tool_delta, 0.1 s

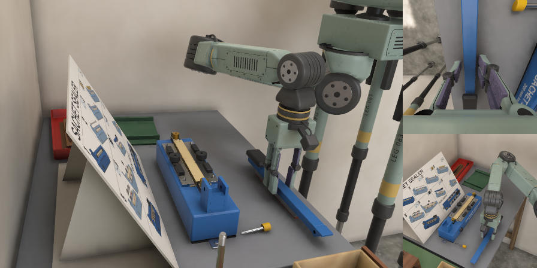R 202 398 690, 0 100 1, -96 0 -30, 35. Base. Camera 1201, 3 40 92, 100 -7 0

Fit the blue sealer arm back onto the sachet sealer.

R500500505500500500500
